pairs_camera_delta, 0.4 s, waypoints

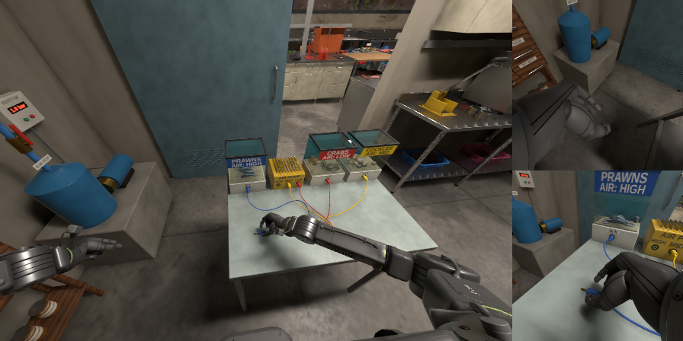R 27 233 673, -58 67 46, -22 -67 71, 15, tips 13 20 104, 13 58 105, 5 37 62, -8 33 56, -18 33 50. L -448 234 541, 51 30 80, 83 5 -55, 15, tips 13 -20 104, 13 -59 105, 5 -36 62, -8 -34 56, -18 -33 50. Base. Camera 684, 0 -73 -68

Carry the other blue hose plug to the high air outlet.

R: position x=+1 y=+9 z=+4 rotation rx=+2.4 ry=-2.5 rz=-1.9 grip=+1 thumb thumb_x=+0 thumb_y=-1 thumb_z=+0 index index_x=+0 index_y=+1 index_z=+0 middle middle_x=+0 middle_y=+0 middle_z=+0 ring ring_x=+0 ring_y=+0 ring_z=+0 little little_x=+0 little_y=+0 little_z=-1 | L: position x=+0 y=+0 z=+0 grip=+1 thumb thumb_x=+0 thumb_y=+0 thumb_z=+0 index index_x=+0 index_y=+0 index_z=+0 middle middle_x=+0 middle_y=+0 middle_z=+0 ring ring_x=+0 ring_y=+0 ring_z=+0 little little_x=+0 little_y=+0 little_z=-1
